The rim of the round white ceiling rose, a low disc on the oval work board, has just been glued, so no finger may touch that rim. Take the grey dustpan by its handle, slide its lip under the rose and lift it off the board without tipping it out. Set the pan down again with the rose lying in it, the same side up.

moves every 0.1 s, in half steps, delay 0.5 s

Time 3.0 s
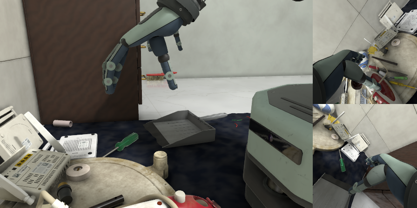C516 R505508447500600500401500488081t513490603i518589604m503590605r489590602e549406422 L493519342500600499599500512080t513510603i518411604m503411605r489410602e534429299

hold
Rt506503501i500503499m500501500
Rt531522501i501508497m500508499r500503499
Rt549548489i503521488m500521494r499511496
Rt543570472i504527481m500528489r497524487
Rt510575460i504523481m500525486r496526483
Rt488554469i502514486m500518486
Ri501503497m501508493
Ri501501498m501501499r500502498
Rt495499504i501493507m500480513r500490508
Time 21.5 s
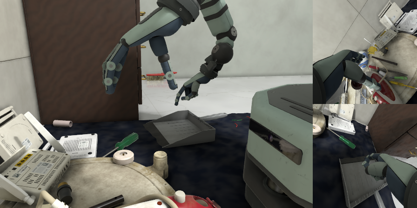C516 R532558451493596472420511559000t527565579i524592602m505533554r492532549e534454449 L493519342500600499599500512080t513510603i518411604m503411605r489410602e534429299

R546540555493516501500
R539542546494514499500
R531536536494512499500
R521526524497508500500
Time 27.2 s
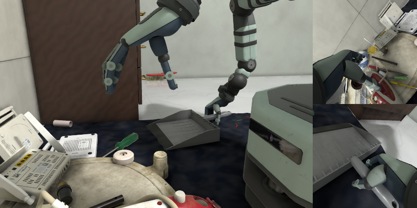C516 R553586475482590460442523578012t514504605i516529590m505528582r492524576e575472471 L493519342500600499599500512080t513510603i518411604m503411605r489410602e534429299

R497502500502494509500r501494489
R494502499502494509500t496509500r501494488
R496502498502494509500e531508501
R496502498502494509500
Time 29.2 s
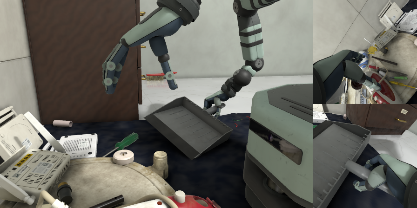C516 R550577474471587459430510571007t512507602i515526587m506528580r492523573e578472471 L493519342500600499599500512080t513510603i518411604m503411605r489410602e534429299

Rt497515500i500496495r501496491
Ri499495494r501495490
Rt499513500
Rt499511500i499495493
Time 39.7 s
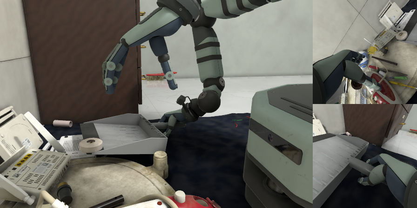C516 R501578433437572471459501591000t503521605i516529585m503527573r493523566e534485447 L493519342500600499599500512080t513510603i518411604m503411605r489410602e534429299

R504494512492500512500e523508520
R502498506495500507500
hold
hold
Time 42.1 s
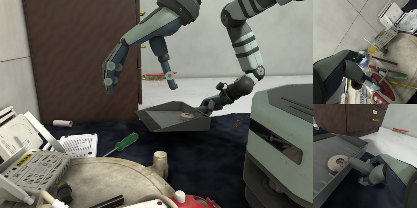C516 R545579475446582482468500595000t503521605i516529585m503527573r493523566e567483467 L493519342500600499599500512080t513510603i518411604m503411605r489410602e534429299

R500516500
R498510501
R500506500501500502500
hold
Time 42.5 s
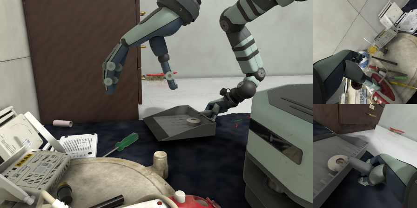C516 R550585479450586485469498595000t503521605i516529585m503527573r493523566e565487465 L493519342500600499599500512080t513510603i518411604m503411605r489410602e534429299

hold
hold
R498504501500500500500t500503500i499497498m500499498r500500498
R498506501t500499500i500499500m500499500r500499500
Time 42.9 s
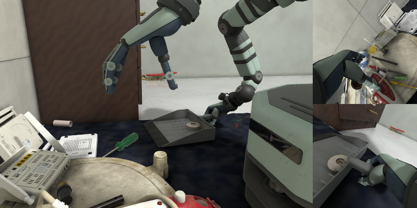C516 R550588479452586485469499595000t503521605i516529585m503527573r493523566e564489465 L493519342500600499599500512080t513510603i518411604m503411605r489410602e534429299

Ri500501500m500501500r500501500
Rr500501500
R498502497t499499500m500501500
R499500496t499498500i500501501m500502502r499502502
R499496496t504494500i502515511m501516519r497518524
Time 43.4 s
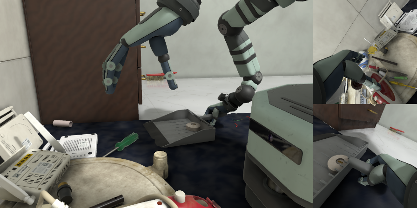C516 R550588479453587486469498595000t504521605i516529586m503527574r493523566e564488465 L493519342500600499599500512080t513510603i518411604m503411605r489410602e534429299

R500494497t505491499i502529516m501526525r496530530
R502492499t508489499i501541515m500534524r498533525
R503494498t505490499i499535507m499527512r499527513
R502494499t503491500i499520502m499521505r500519505
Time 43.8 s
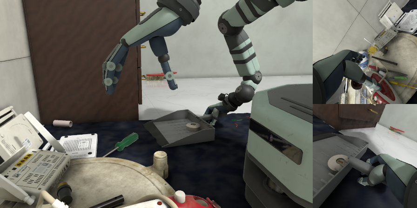C516 R550588479453587486469499595000t504521605i516532587m503528575r493524568e564488465 L493519342500600499599500512080t513510603i518411604m503411605r489410602e534429299

R502494499t501492500i499508500m500514502r500517503
Ri500501500m500509501r500513501
Ri500499500
Rt500499500i500498500m500502500r500504500
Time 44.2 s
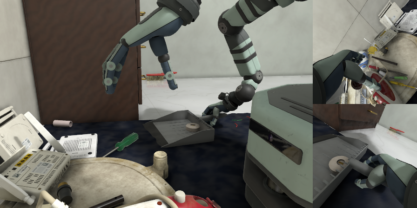C516 R550587478452587486469498595044t512510604i518572605m504561603r490558599e564488465 L493519342500600499599500512080t513510603i518411604m503411605r489410602e534429299

Ri500498500
R500498500m500501500
R503492500
R506480501
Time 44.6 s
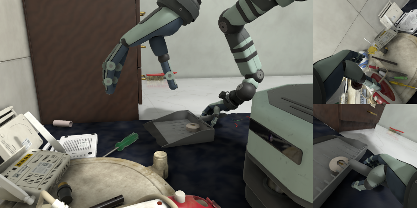C516 R550586478452587486469498595062t513502604i518578605m503576605r490576602e565487465 L493519342500600499599500512080t513510603i518411604m503411605r489410602e534429299

R511464504
R517450505
R519440505
R521434504e629406528
R521428501498500501500e658396512 Le502498499
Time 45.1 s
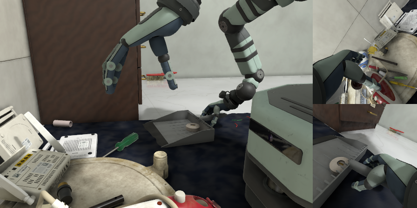C516 R550585478452587486469498595062t513502604i518577605m503576605r490577602e566485466 L493519342500600499599500512080t513510603i518411604m503411605r489410602e534429299

R518418503498500501500
R517408505
R515410506
R514426504
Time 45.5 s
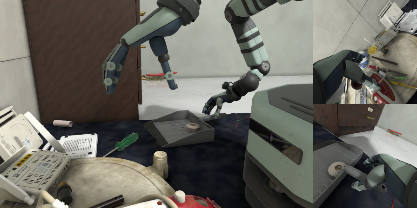C516 R554574479452587486469498595062t513502604i518576605m503577605r490577602e580471471 L493519342500600499599500512080t513510603i518411604m503411605r489410602e534429299

R510450503
R506476501
R501492502
hold
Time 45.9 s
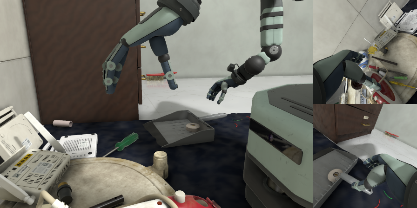C516 R557556480452587486469498595062t513502604i518576605m503577605r490577602e604451468 L493519342500600499599500512080t513510603i518411604m503411605r489410602e534429299

hold
hold
R502502499
hold
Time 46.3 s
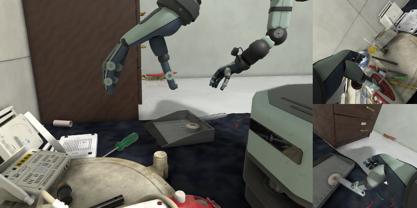C516 R559547480452587486469499595062t513502604i518576605m503577605r490577602e607443465 L493519342500600499599500512080t513510603i518411604m503411605r489410602e534429299

hold
hold
hold
hold
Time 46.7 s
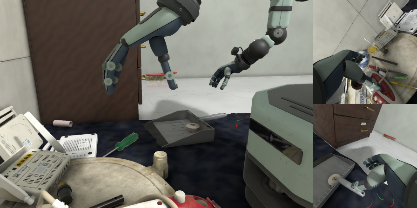C516 R559547481452587486469499595062t513502604i518576605m503577605r490577602e607443465 L493519342500600499599500512080t513510603i518411604m503411605r489410602e534429299

hold
hold
hold
hold
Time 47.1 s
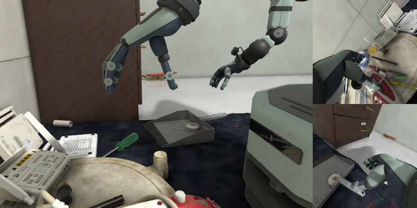C516 R559547480452587486469499595062t513502604i518576605m503577605r490577602e607444465 L493519342500600499599500512080t513510603i518411604m503411605r489410602e534429299

done
